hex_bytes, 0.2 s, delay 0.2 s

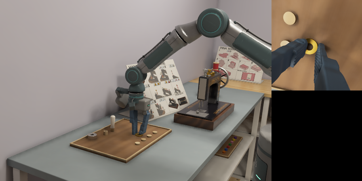R 26 500 1354, 5 100 -3, -86 6 50, 20. Base. Camera 521, 1 23 97, 100 -5 0

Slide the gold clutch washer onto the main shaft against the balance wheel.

7FA7FC7E67FB8007E4C5F800800800
